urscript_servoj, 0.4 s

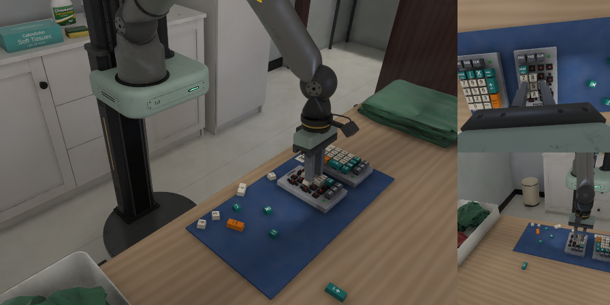R joints -1 48 10 92 -15 34 19, 632 77 52, 14 0 -99, 0 -100 0, 26. Torso joints 522. Base. Camera 978 -572 596, -57 59 -57, 70 71 2
servoj([-0.0186, 0.8293, 0.1679, 1.6132, -0.2599, 0.5854, 0.3292])
rq_move(195)
set_torso([0.522])
set_base([0.000, 0.000, 0.0000])

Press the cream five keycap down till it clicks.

servoj([-0.0072, 0.8444, 0.1840, 1.5778, -0.2476, 0.6463, 0.3122])
rq_move(183)
set_base([0.000, 0.000, -0.0001])
